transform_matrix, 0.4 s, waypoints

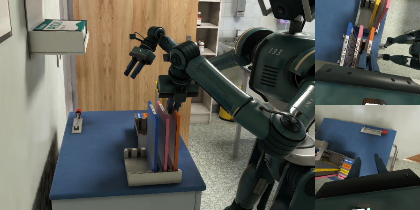R 557 -311 1133, 56 32 -76, 49 -87 -1, 40. L 466 141 1148, 1 -47 -88, -100 -2 0, 8. Base. Camera 676 1072 1510, -16 -92 -35, -99 16 3
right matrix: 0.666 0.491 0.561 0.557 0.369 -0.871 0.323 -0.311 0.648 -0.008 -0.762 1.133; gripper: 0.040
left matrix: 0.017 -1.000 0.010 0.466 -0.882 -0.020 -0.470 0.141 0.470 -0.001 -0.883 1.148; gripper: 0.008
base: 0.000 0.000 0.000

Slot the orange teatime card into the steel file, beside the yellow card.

right matrix: 0.666 0.491 0.562 0.556 0.369 -0.871 0.323 -0.311 0.648 -0.008 -0.762 1.133
left matrix: 0.017 -1.000 0.011 0.467 -0.882 -0.020 -0.471 0.134 0.471 -0.002 -0.882 1.210; gripper: 0.006
